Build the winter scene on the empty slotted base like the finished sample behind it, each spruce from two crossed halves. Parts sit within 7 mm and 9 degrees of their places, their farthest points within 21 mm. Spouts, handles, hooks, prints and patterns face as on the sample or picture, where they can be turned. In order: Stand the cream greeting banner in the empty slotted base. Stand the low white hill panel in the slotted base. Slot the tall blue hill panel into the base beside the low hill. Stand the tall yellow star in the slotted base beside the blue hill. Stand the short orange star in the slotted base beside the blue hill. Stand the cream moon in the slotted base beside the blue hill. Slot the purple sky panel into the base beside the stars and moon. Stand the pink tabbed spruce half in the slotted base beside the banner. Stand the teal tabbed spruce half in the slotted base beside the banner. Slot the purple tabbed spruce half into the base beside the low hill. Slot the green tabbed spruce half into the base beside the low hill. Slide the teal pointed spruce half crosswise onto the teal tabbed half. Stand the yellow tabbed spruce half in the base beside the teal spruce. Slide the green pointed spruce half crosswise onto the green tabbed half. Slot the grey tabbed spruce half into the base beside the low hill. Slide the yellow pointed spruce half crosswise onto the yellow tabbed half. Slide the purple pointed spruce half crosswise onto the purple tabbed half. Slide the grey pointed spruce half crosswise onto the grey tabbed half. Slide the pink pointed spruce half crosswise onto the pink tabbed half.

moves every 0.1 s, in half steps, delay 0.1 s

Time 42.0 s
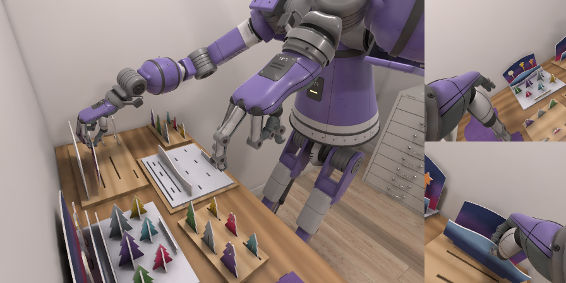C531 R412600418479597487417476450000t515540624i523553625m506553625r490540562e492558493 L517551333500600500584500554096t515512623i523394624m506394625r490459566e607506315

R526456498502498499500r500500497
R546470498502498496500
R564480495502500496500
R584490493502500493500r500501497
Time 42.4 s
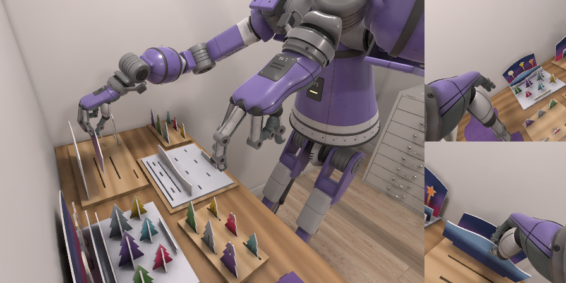C531 R419592418481597488417477449000t515539624i524553625m507553625r490541559e493557498 L517551333500600500584500554096t515512623i523394624m506394625r490459566e607506315

R597498493504500492500
R607506493504500492500
R608512492505498494500r500501499
R608518492505498494500
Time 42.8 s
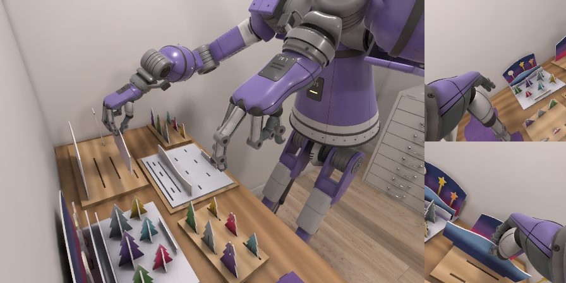C531 R440592417485598490416482448000t515539624i524553625m507553625r490542556e498560503 L517551333500600500584500554096t515512623i523394624m506394625r490459566e607506315

R604526493504500492500e521516512
R596532492504500492500
R580534493502498493500
R561538495504498495500
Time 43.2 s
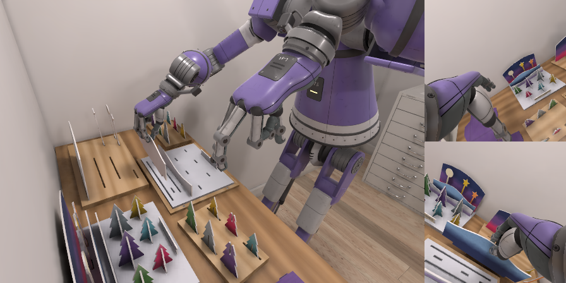C531 R461597415489599493416487447000t515539624i524553625m507553625r490542556e502564505 L517551333500600500584500554096t515512623i523394624m506394625r490459566e607506316

R543538498502500496500
R523532498
R509524498
hold
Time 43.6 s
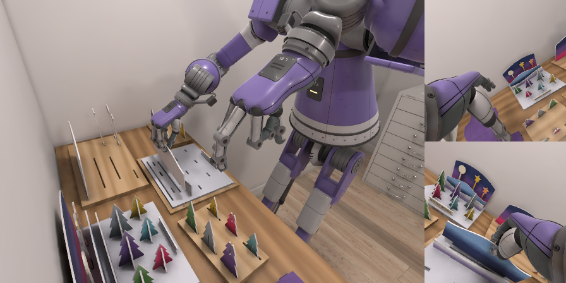C531 R469604415491599494416490447000t515539624i524553625m507553625r490542556e506567505 L517551333500600500584500554096t515512623i523394624m506394625r490459566e607506315

R500504500
hold
hold
R500506500501496504500
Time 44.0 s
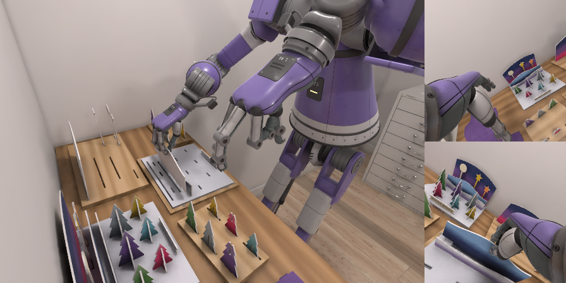C531 R469605415491599494416490447000t515539624i524553625m507553625r490542556e506568505 L517551333500600500584500554096t515512623i523394624m506394625r490459566e607506315

R500512500500494510500
R502514499502496509500
R502512499
R500514497501500502500
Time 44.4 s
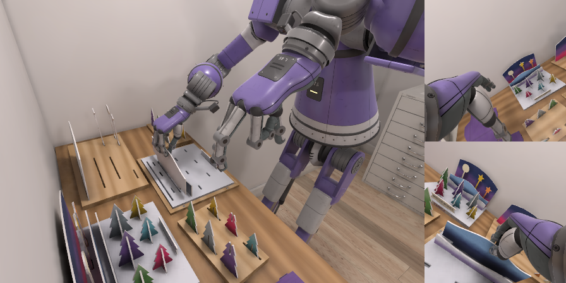C531 R469607415487599495418486445000t515539624i524553625m507553625r490542556e507568506 L517551333500600500584500554096t515512623i523394624m506394625r490459566e607506315

R500516497
R505516494501500502500
R508518491
R509514488
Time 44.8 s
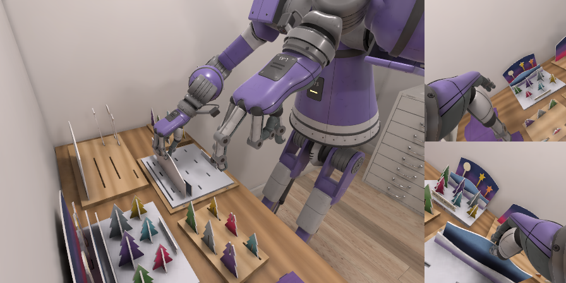C531 R469610414485599495418485445000t515540624i524553625m507553625r490542556e508570504 L517551333500600500584500554096t515512623i523394624m506394625r490459566e607506316

R507510490
R504508495498498497500
R501510502495498496500
R497512510494500495500
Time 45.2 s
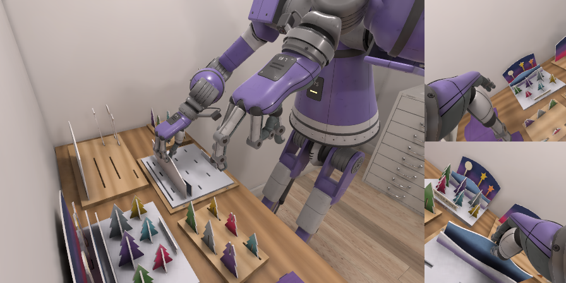C531 R470611413486599495418485444000t513540623i524553625m507553625r490542556e509570505 L517551334500600500584500554096t515512623i523394624m506394625r490459566e607506315

R494512512494500495500
R496508508
R498506504499500498500
hold
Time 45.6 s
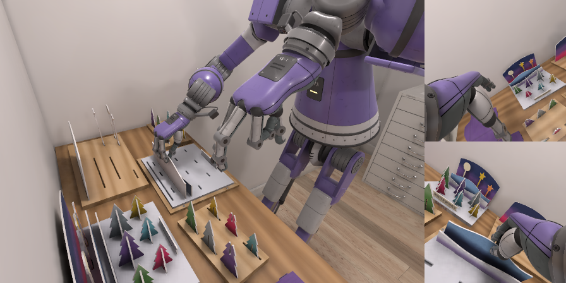C531 R469612414488599491418485445000t514540624i524553625m507553625r490542556e509569507 L517551333500600500584500554096t515512623i523394624m506394625r490459566e607506315

hold
R500502503t502506498i499497499m499497499
Rt499500500i500499500m500499500
Rt500499500i500501500m500501500
R498500501t500498500i500502500m500502500
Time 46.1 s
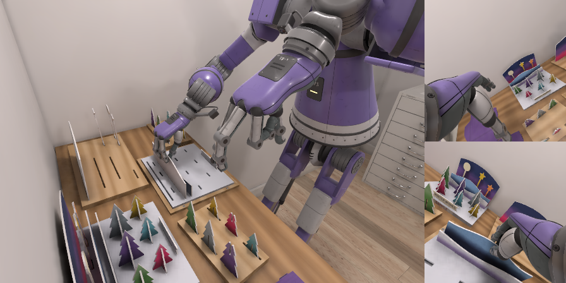C531 R469612414488599491418485445000t514539624i524554626m507553626r490542556e509569507 L517551333500600500584500554096t515512623i523394624m506394625r490459566e607506315

R498490501t500498500i500502500
R497478502t500497500i500503500m500503500
R492464506t501495500i500505500m500506500r500499504
R481456511r500498506
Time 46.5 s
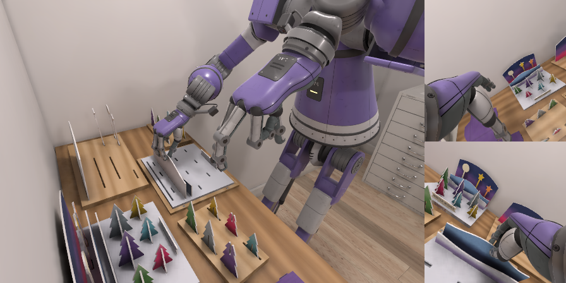C531 R468608415488599491418485445008t514535624i524558625m507557625r490542557e508568508 L517551333500600500584500554096t515512623i523394624m506394625r490459566e607506315

R462450523502500499500t501498501r500498507e470462517
R443446534r500499506e468450524
R426448545502502499500e471446529
R416452552503502500500
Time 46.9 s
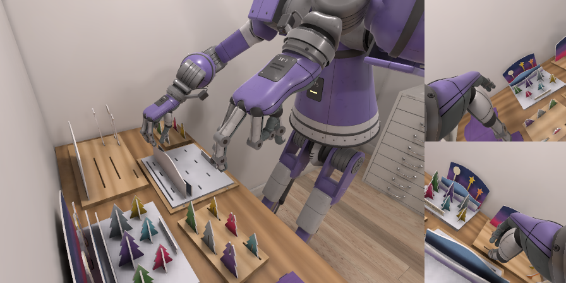C531 R458597422489599492417486445013t515533625i524560626m507561626r490540565e502559512 L517551333500600500584500554096t515512623i523394624m506394625r490459566e607506315

R410458556504502499500r500500501
R408460558
R408466558502502499500
R408470558502502499500
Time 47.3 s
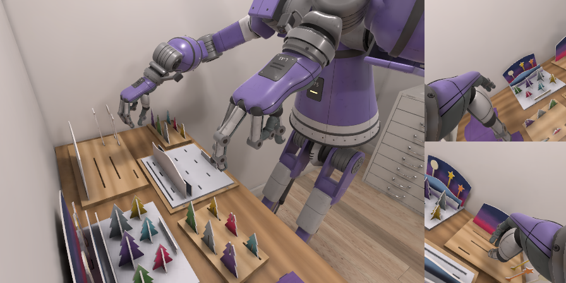C531 R438589434490599494417488446013t515533625i524560626m507561626r490540566e498549517 L517551333500600500584500554096t515512623i523394624m506394625r490459566e607506315

R408474558504502499500
R407476559
R405480560
R407484559503502500500
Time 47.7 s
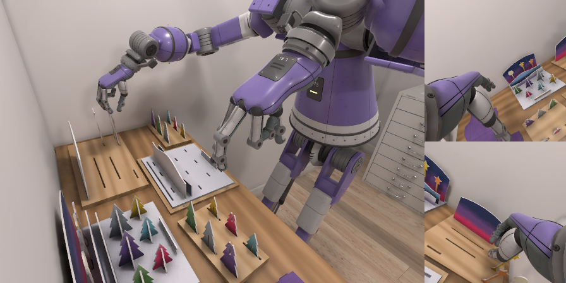C531 R419584446490599496416490446013t515533625i524561626m507561626r490540566e495544516 L517551333500600500584500554096t515512623i523394624m506394625r490459566e607506315

R415490553
R424496546503500500500
R438506538503500500500
R454512529503502500500
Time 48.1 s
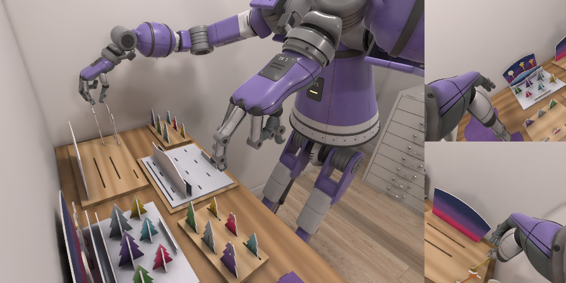C531 R403583456491600498416491447013t515533625i524561626m507561626r490540566e490543509 L517551333500600500584500554096t515512623i523394624m506394625r490459566e607506315

R473518517
R489518508
R498512501
R500504500
